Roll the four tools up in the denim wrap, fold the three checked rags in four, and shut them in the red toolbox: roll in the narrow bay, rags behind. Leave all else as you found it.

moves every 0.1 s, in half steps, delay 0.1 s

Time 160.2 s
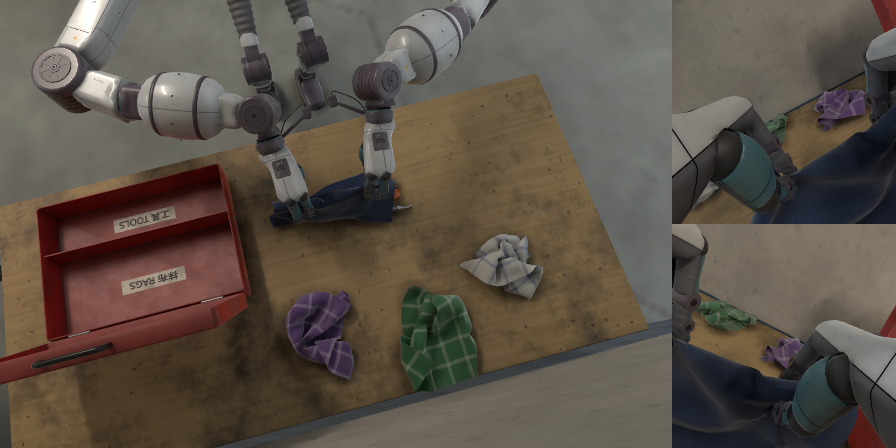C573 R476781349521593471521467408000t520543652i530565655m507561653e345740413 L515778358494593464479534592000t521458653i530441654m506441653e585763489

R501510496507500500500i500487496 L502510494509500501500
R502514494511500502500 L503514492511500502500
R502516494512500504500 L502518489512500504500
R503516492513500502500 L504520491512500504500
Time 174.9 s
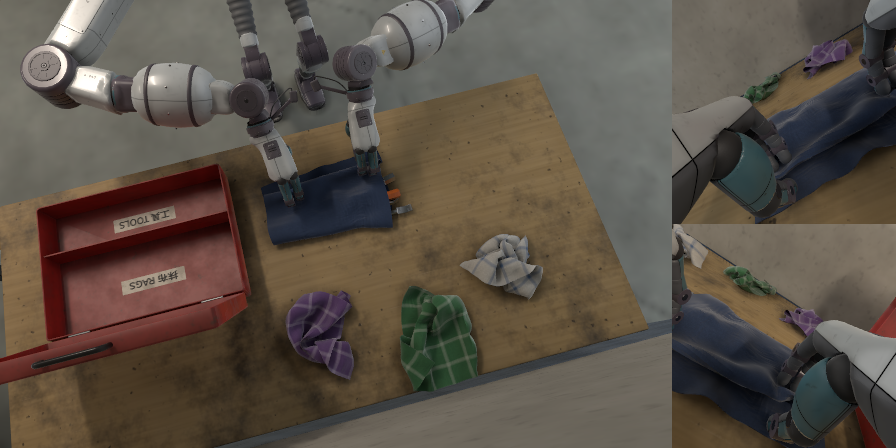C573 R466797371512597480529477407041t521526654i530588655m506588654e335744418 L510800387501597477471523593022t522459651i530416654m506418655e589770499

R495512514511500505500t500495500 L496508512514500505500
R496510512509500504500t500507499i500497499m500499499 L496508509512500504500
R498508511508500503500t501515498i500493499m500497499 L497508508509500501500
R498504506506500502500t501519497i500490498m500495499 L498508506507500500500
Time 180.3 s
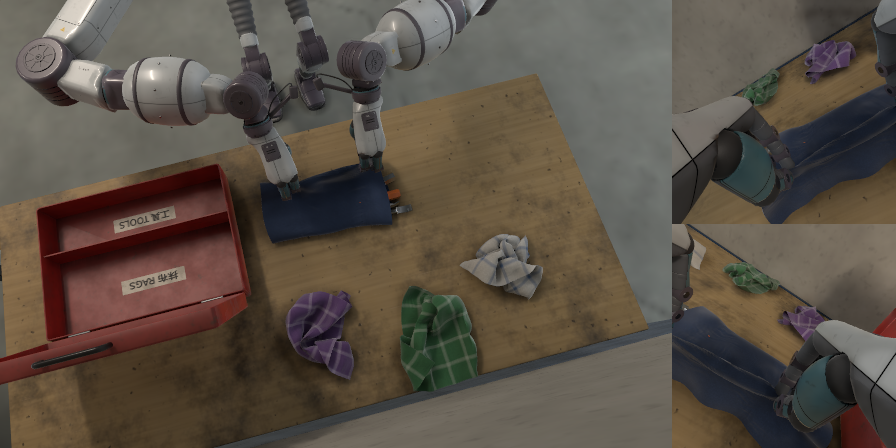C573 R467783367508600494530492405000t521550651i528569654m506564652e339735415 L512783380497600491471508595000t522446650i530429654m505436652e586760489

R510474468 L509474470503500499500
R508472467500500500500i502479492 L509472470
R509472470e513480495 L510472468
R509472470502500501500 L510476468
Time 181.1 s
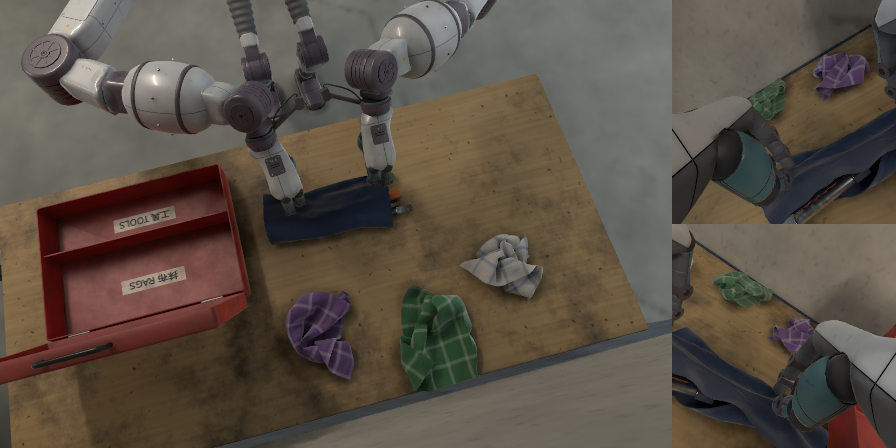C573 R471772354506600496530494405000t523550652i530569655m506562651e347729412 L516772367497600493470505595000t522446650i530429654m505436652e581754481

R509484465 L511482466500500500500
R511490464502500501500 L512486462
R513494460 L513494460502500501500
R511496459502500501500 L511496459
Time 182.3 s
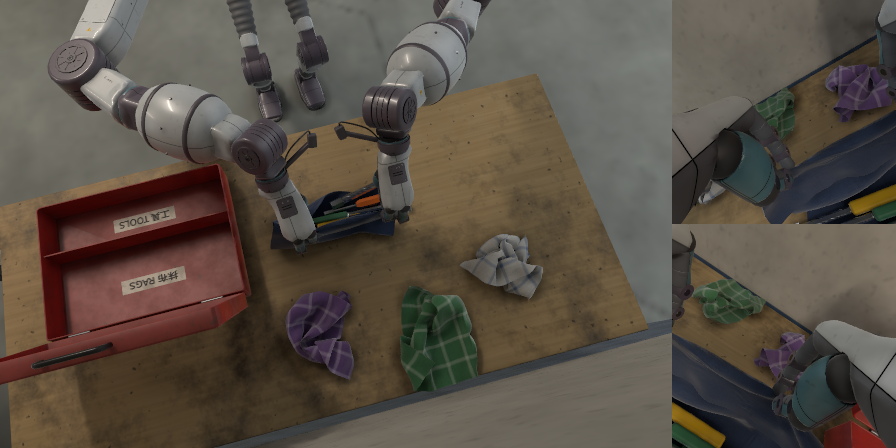C573 R478767331505600500530498405000t523550652i531569655m506562651e363727407 L524767344495600498470501595000t522446650i530429654m505436652e570747468

R511498464 L511498464
R510498468 L510498468500500500500
R508498478 L508498478
R504498488 L505498486500500500500
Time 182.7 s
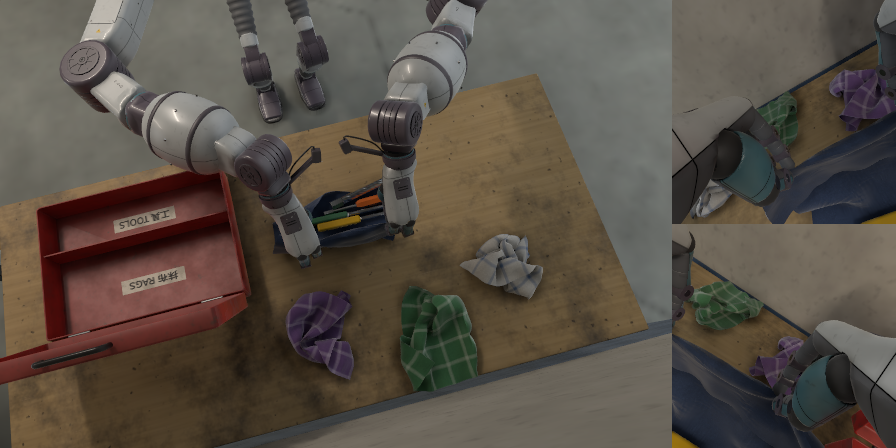C573 R480766323505600502530500405000t523550652i531569655m506562651e370727406 L526767336495600498470500595000t522446650i530429654m505436652e565745463

hold
hold
R500500500
hold
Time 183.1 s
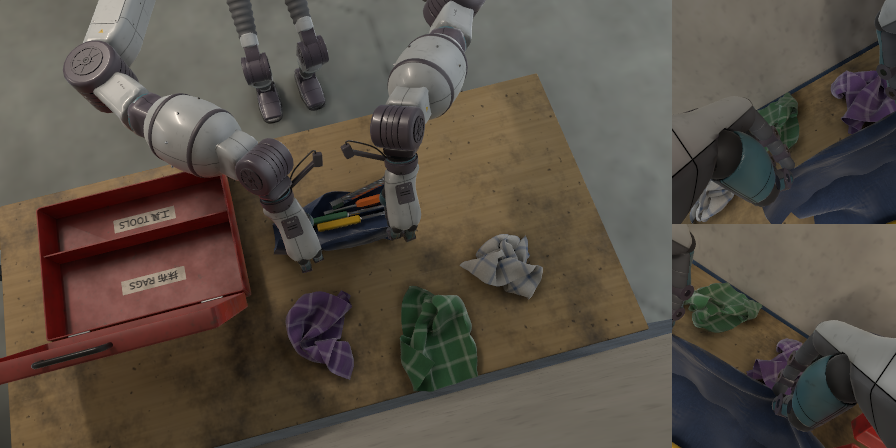C573 R481766321505600501530500405000t523550652i531569655m506562651e371727406 L526767334495600498470500595000t522446650i530429654m505436652e564745462

hold
R500500500502500501500
hold
hold
hold
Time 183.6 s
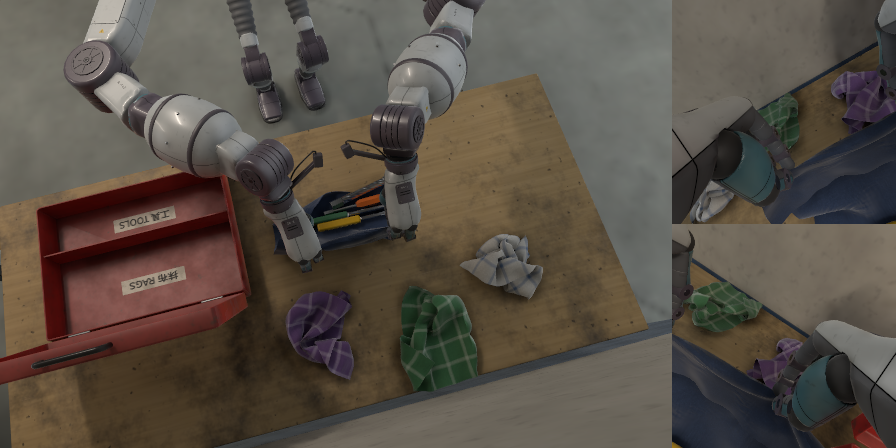C573 R481766321505600502530500405000t523550652i531569655m506562651e371727406 L526767334495600498470500595000t522446650i530429654m505436652e564745462

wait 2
R501496498 L501496498
R502494497 L502494497
R502488494 L502488494
R501486491 L501484491
R504480488 L504478488
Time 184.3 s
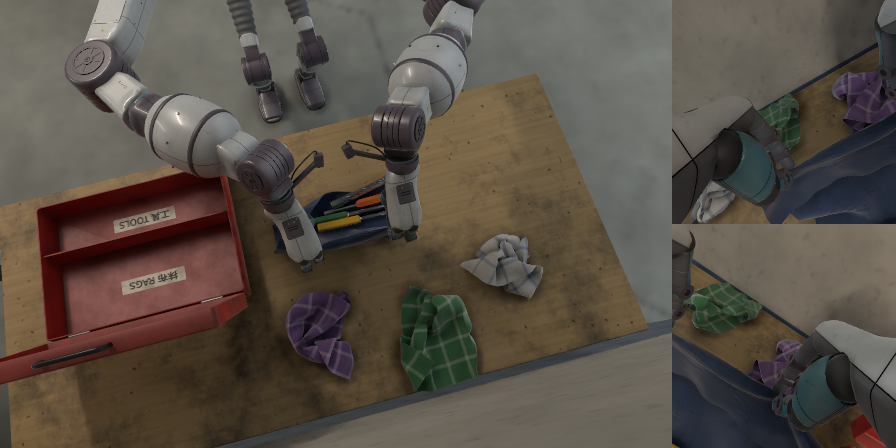C573 R481765321505600502530500405000t523550652i531569655m506562651e372727406 L527766334495600498470500595000t522446650i530429654m505436652e564744462

R505478486 L505476486501500498500
R505476486 L505476486
R505476486 L504476488
R505476486 L506474487e491476492
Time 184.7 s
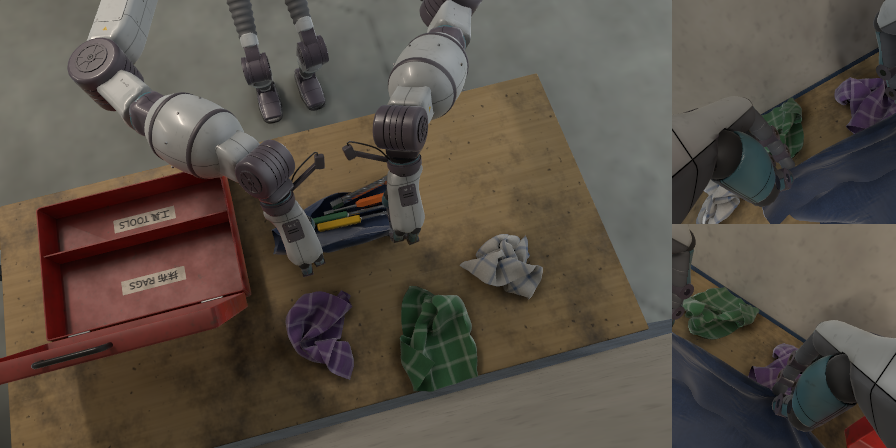C573 R482761318505600502530500405000t523550652i531569655m506562651e375725405 L527761331495600499470499595000t522446650i530429654m505436652e561741460

R505474486 L506474487
R504474488 L504474488
R502474489500502500500 L502476489
R503474492 L501472491
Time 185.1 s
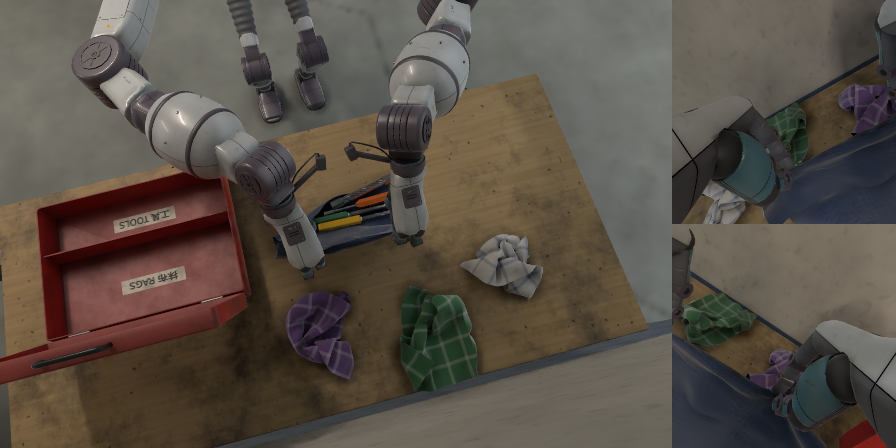C573 R483756316505600502530501405000t523550652i531569655m506562651e379722405 L528756329495600499470499595000t522446650i530429654m505436652e559737458

R502472494 L503474495
R499472497 L501472498
R498470499 L500470500
R500470500 L500470500
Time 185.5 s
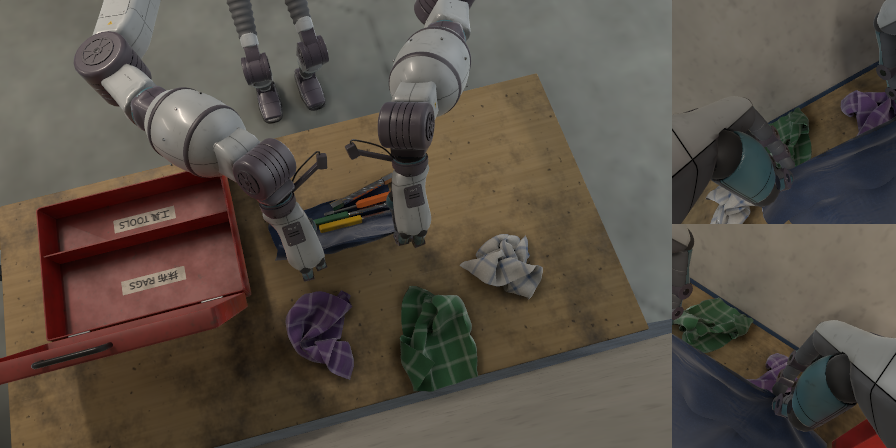C573 R483751314505600502530501404000t523550652i531569655m506562651e381719405 L529751327495600499470499595000t522446650i530429654m505436652e557734456

R500470500 L500470500
R500472500 L500472500
R500472500 L500472500
R500470500 L500472500
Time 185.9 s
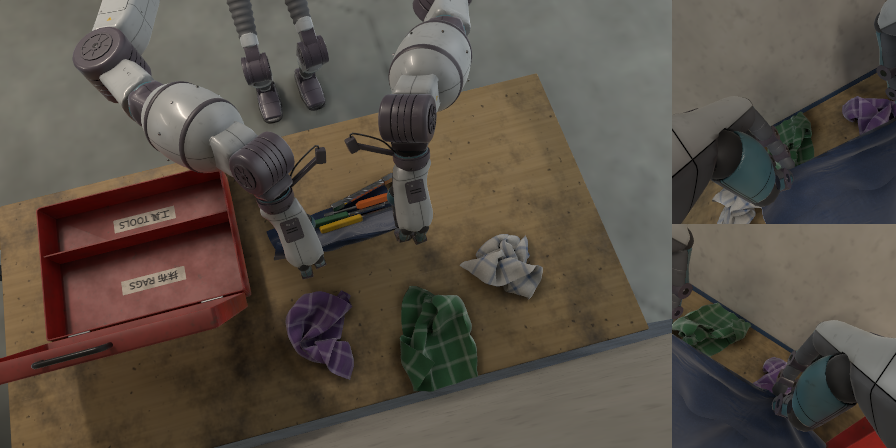C573 R483745314505600502530501404000t523550652i531569655m506562651e382717406 L529744327495600499470500595000t522446650i530429654m505436652e556731456

R500470500 L500470500
R500472500 L500472500
R500478500 L500478500e499480502
R500484500 L500484500
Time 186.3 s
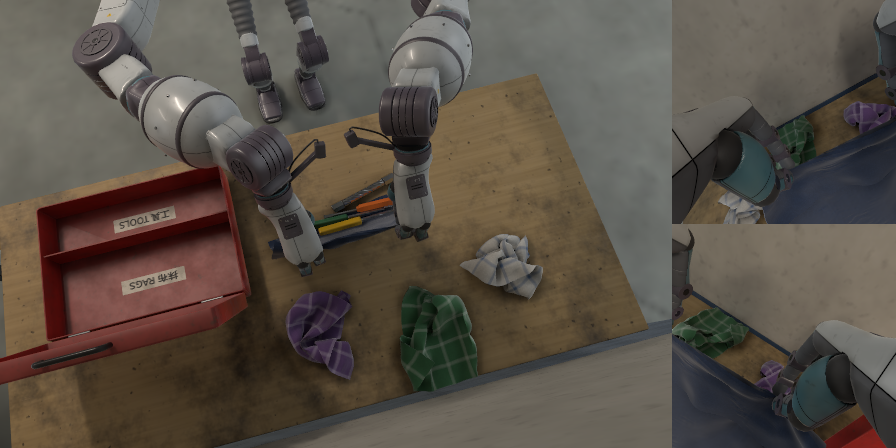C573 R483739314505600502530501404000t523550652i531569655m506562651e383714406 L529739327495600499470500595000t522446650i530429654m505436652e555727455

R500490500 L502488501
hold
hold
hold
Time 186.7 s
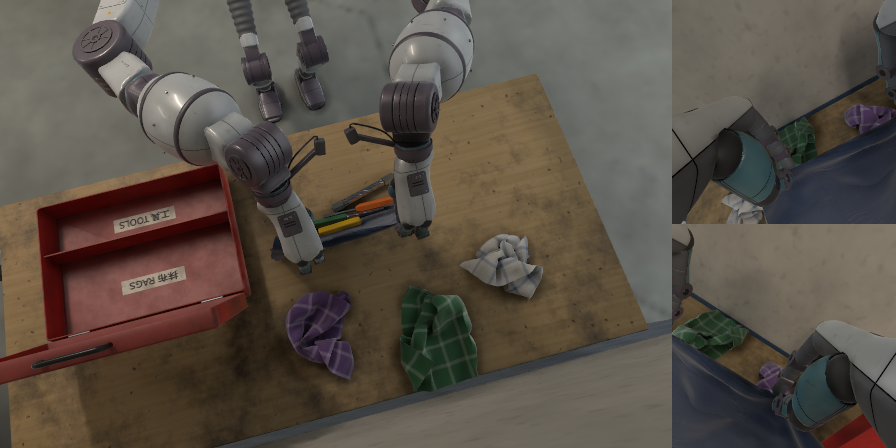C573 R483737314505600502530501404000t523550652i531569655m506562651e384713406 L529736327495600499470500595000t522446650i530429654m505436652e555725455

hold
hold
hold
hold
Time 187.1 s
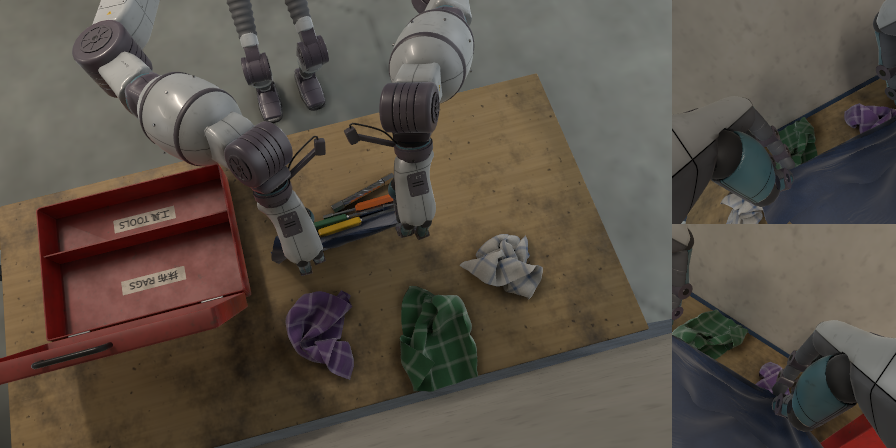C573 R483737314505600502530501404000t523550652i531569655m506562651e384713406 L529737327495600499470500595000t522446650i530429654m505436652e555725455

hold
hold
hold
hold
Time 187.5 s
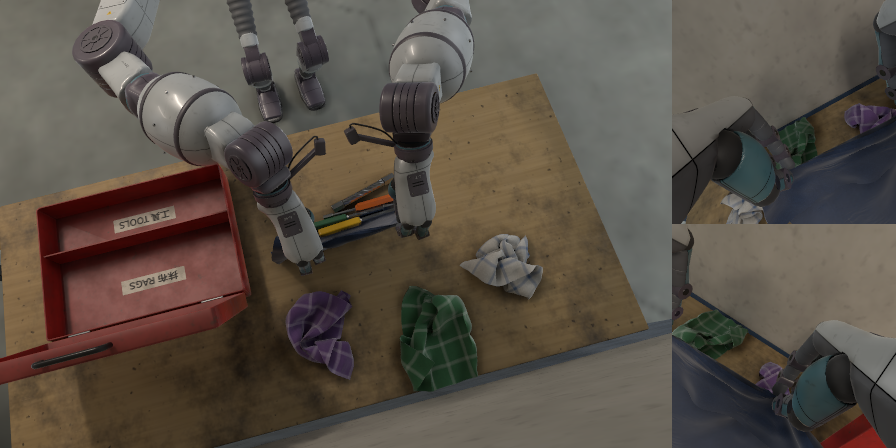C573 R483737314505600502530501404000t523550652i531569655m506562651e384713406 L529737327495600499470500595000t522446650i530429654m505436652e555725455

hold
R500494500 L500494500
R500488500 L500488500
R500478500 L500478500
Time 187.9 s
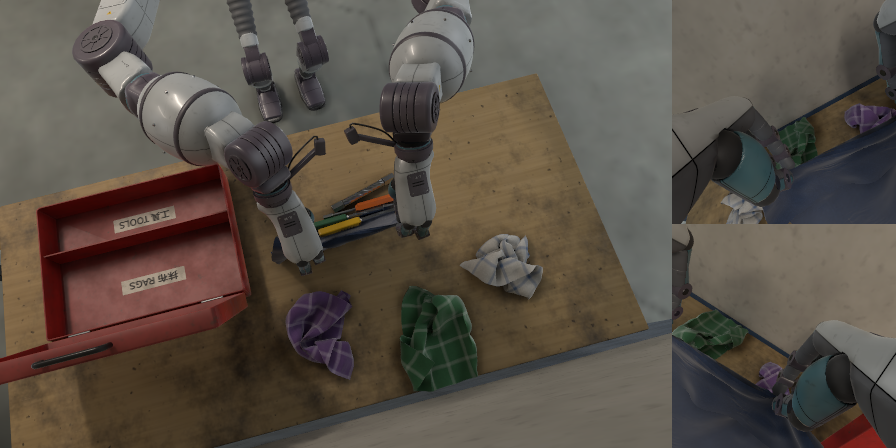C573 R483736314505600502530501404000t523550652i531569655m506562651e384712406 L529736327495600499470500595000t522446650i530429654m505436652e555725455

R499468502 L500470500
R499460502 L500460500
R499456502498498499500 L499454502
R498454503 L498454503498500499500
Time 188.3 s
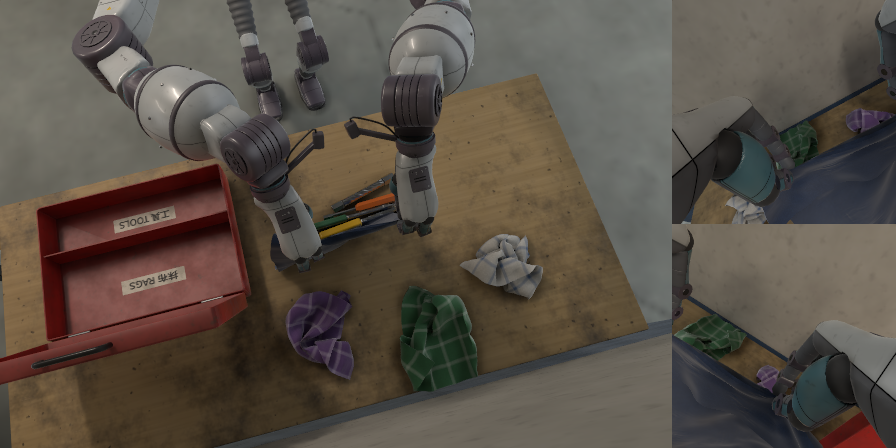C573 R483730314505600502530500405000t523550652i531569655m506562651e385709407 L529730327495600499470500595000t522446650i530429654m505436652e553722454

R497454505 L497456505
R498454511497500501500 L496454509496498499500
R496456512496500499500 L496454512
R495454514496500499500 L497456515497500498500
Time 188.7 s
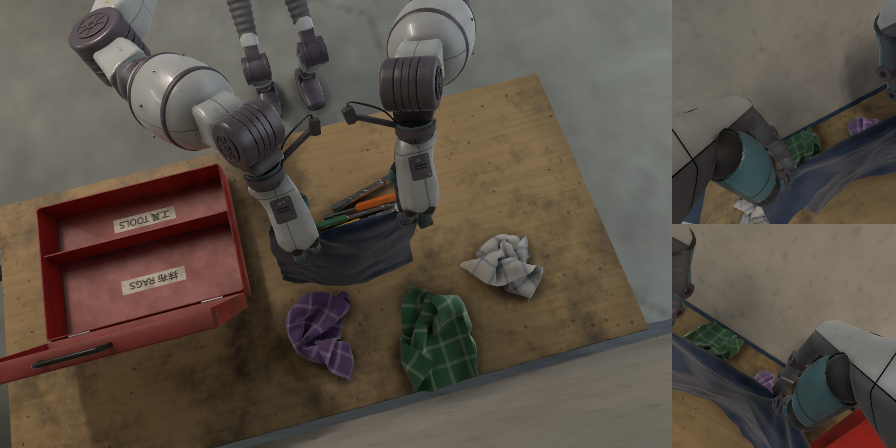C573 R483720316505600500530499405000t523550652i531569655m506562651e386705408 L528720329495600497470502595000t522446650i530429654m505436652e551717454

R495456514496500499500 L497456515497500498500
R495460514 L496460512496500499500e509478511
R496466512498500499500 L498466511
R499474509498500499500 L499476509498500499500
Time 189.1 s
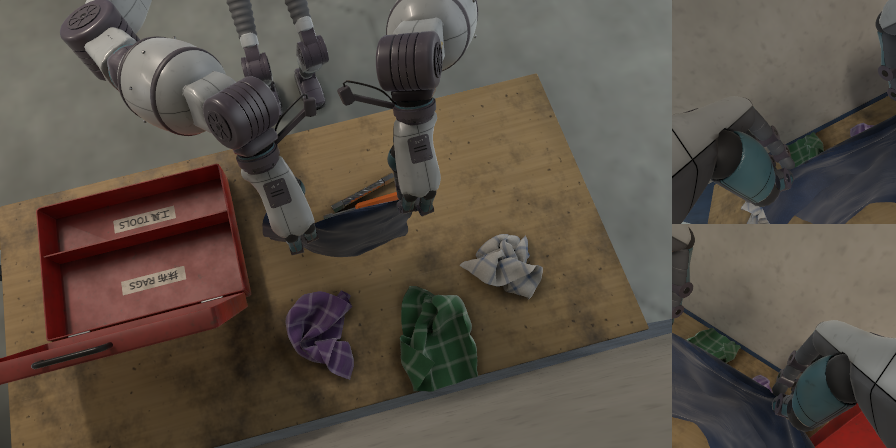C573 R482712318506600498530496405000t523550652i531569655m506562651e384701409 L527712331496600494470504595000t522446650i530429654m505436652e553713455

R499486504498500499500 L498486506
L499494502
hold
R500500500
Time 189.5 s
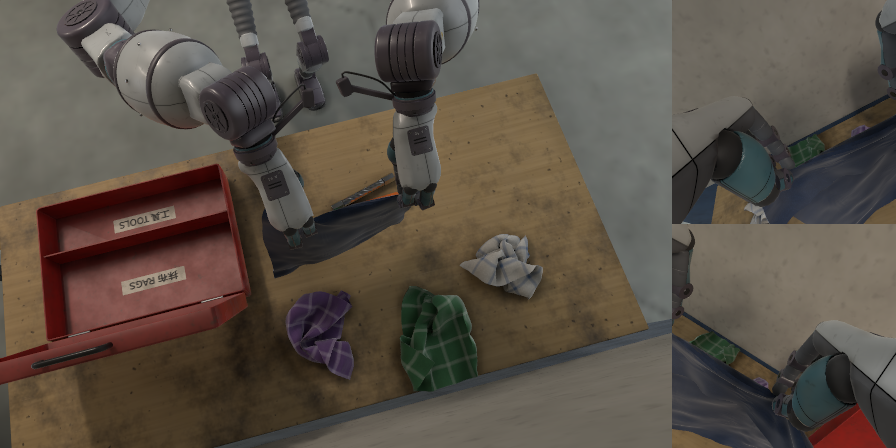C573 R482709319506600497530495405000t523550652i531569655m506562651e383700409 L527709332497600494470505595000t522446650i530429654m505436652e553711456

hold
hold
hold
hold
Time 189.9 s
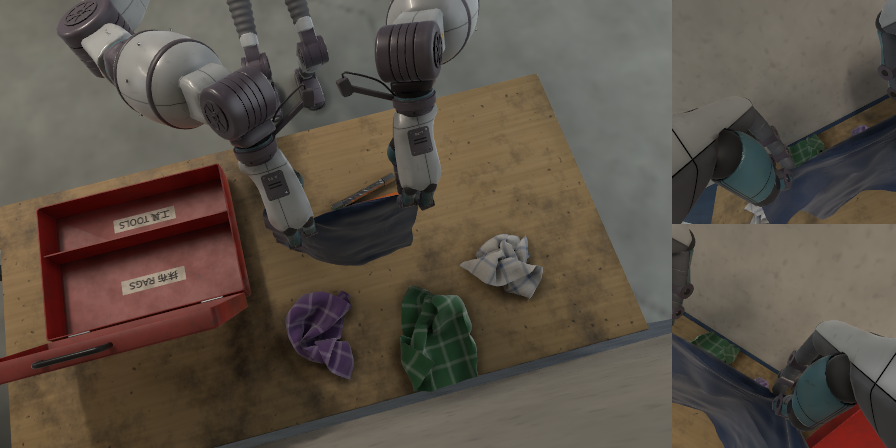C573 R482709319506600497530495405000t523550652i531569655m506562651e383700409 L527709332497600494470505595000t522446650i530429654m505436652e553711456

hold
hold
hold
hold
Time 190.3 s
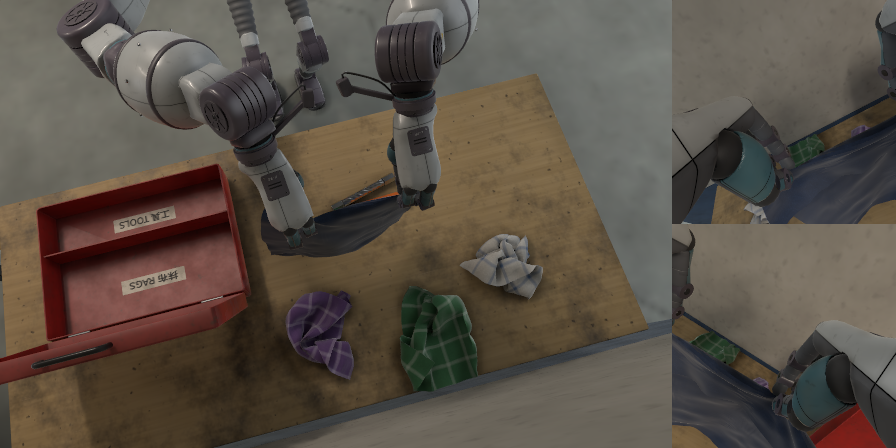C573 R482709319506600497530495405000t523550652i531569655m506562651e383700409 L527709332497600494470505595000t522446650i530429654m505436652e553711456

B500502500
B500505500
B500509500
B500513500
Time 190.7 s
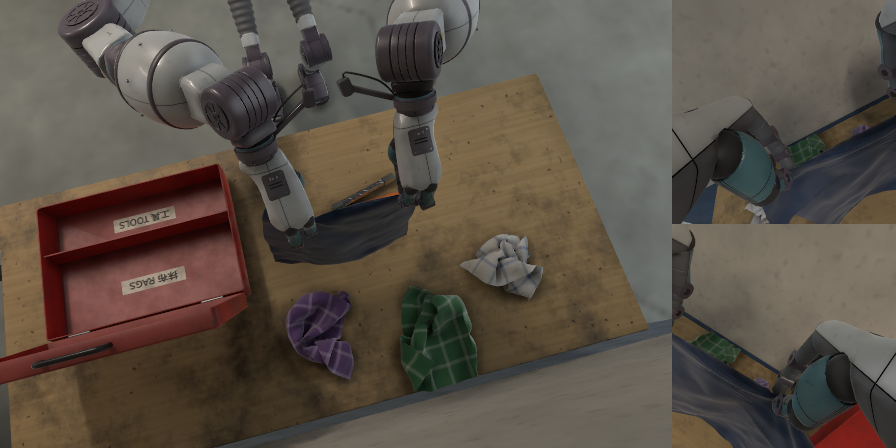C573 R482709319506600497530495405000t523550652i531569655m506562651e384700409 L528709332497600494470505595000t522446650i530429654m505436652e554711456

B500517500
B500521500
B500524499
B500527499
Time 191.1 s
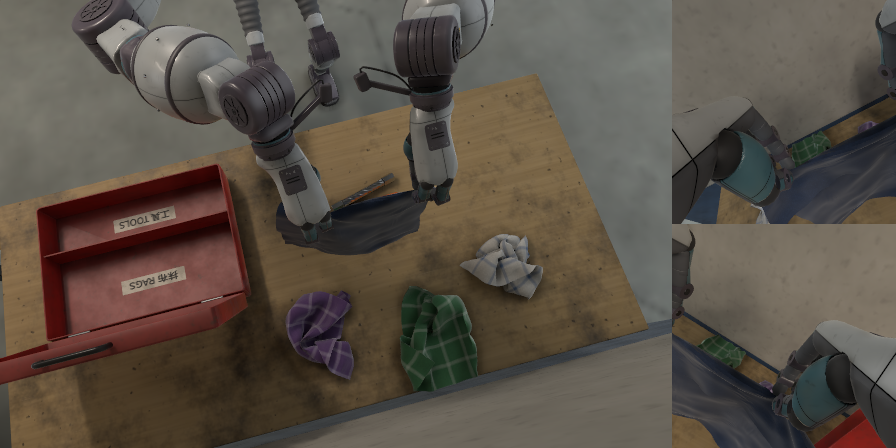C573 R490709322506600497530495405000t523550652i531569655m506562651e390700411 L535709335497600494470505595000t522446650i530429654m505436652e560711458

B500529500
B500532500
B500535500
B500537499
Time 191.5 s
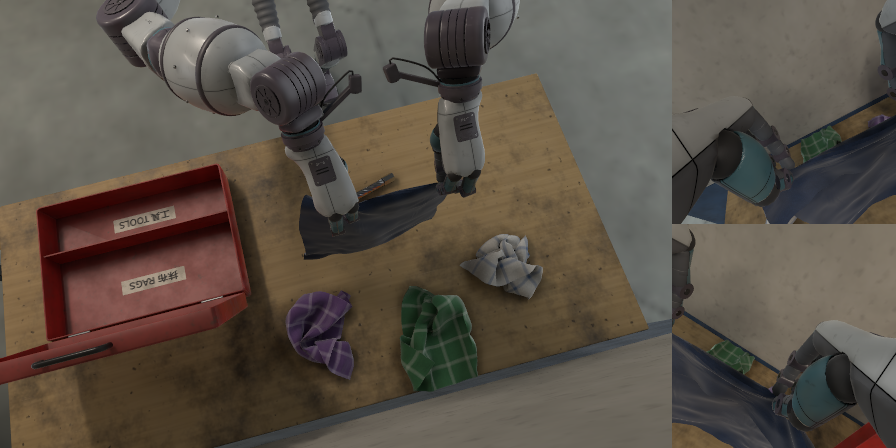C573 R501709325506600497530495405000t523550652i531569655m506562651e401700415 L546709338497600494470505595000t522446650i530429654m505436652e571711462

B500538499
B500539499
B500541500
B500541500
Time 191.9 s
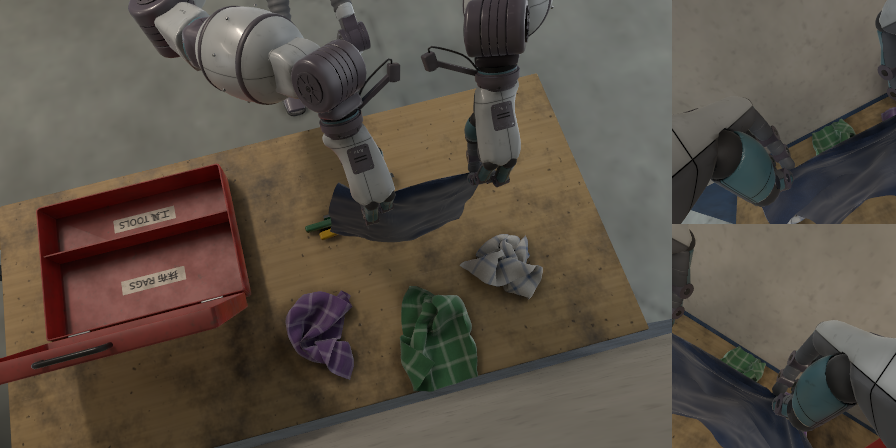C573 R516709330506600497530495405000t523550652i531569655m506562651e416700420 L561709343497600494470505595000t522446650i530429654m505436652e585711466

B500541500
B500541499
B500541499
B500540499
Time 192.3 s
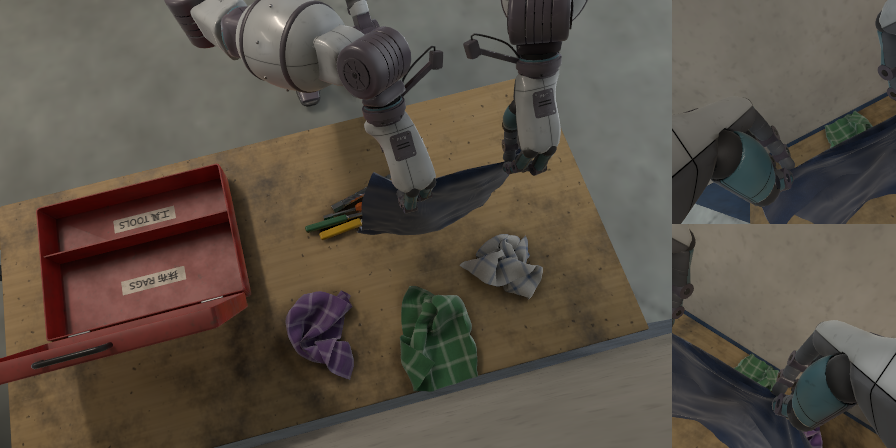C573 R532709335506600497530495405000t523550652i531569655m506562651e432700425 L577709348497600494470505595000t522446650i530429654m505436652e601711471

B500538500
B500537500
B500535500
B500532499
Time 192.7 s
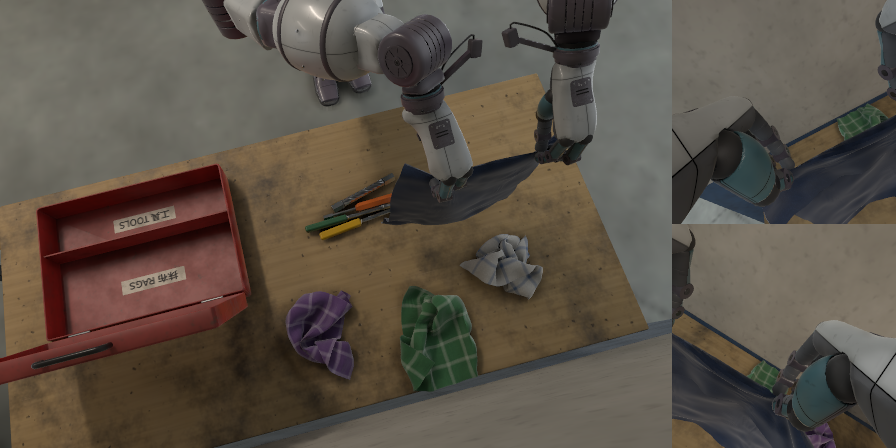C573 R546709340506600497530495405000t523550652i531569655m506562651e447700430 L592709352497600494470505595000t522446650i530429654m505436652e616711476

B500529500
B500527500
B500524500
B500521499
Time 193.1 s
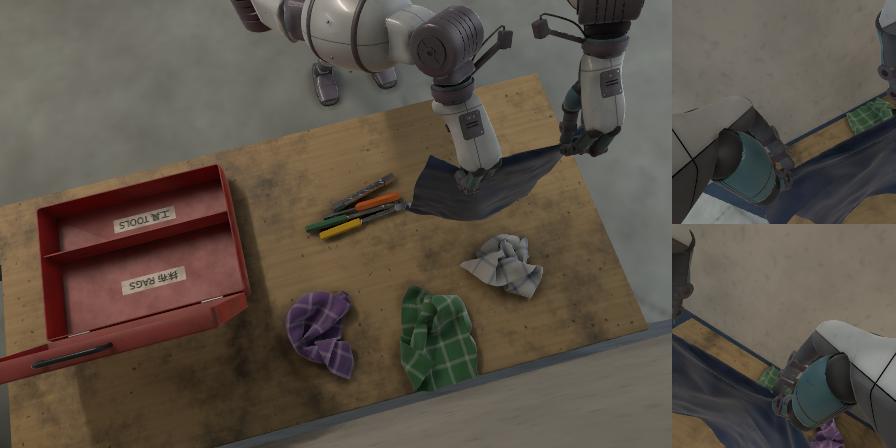C573 R557709343506600497530495405000t523550652i531569655m506562651e459700433 L603709356497600494470505595000t522446650i530429654m505436652e628711479

B500517500
B500513500
B500509500
B500505500
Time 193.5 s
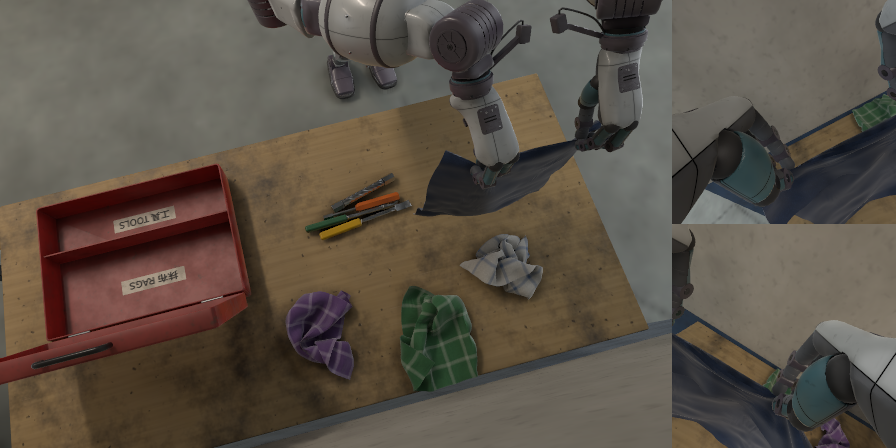C573 R564709345506600497529495405000t523550652i531569655m506562651e466700435 L609709358496600494470505595000t522446650i530429654m505436652e635711481

hold
hold
hold
hold
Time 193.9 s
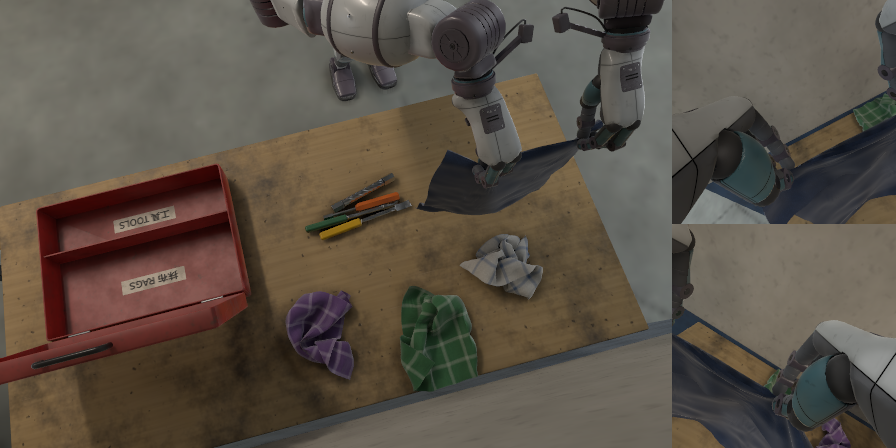C573 R564709345506600497529495405000t523550652i531569655m506562651e467700436 L610709358497600494470505595000t522446650i530429654m505436652e637711482

hold
hold
hold
hold
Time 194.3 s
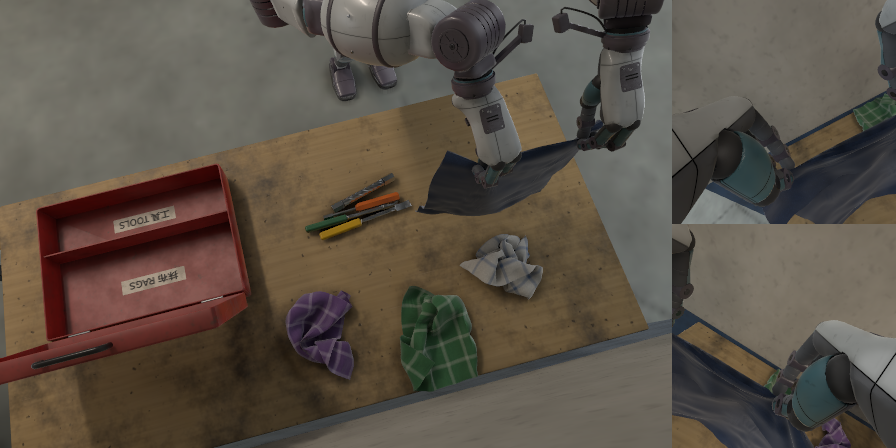C573 R564709345506600497530495405000t523550652i531569655m506562651e467700436 L610709358497600494470505595000t522446650i530429654m505436652e636711482

hold
hold
hold
hold
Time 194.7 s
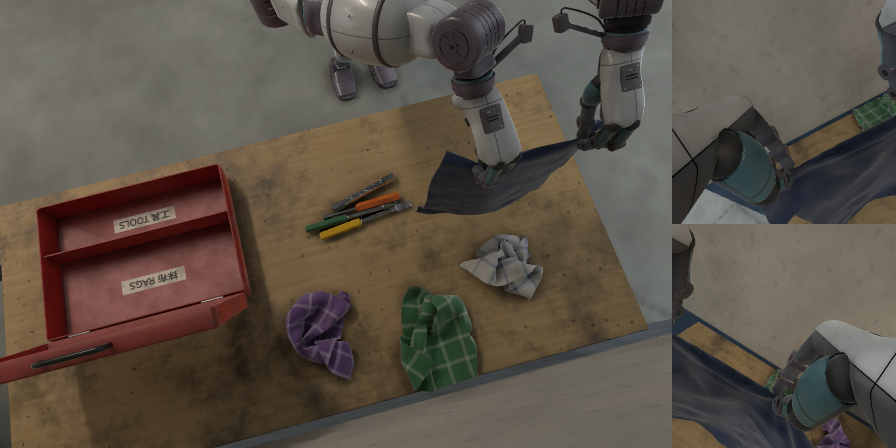C573 R564709345506600497530495405000t523550652i531569655m506562651e467700436 L610709358497600494470505595000t522446650i530429654m505436652e636711482

hold
hold
hold
hold
hold
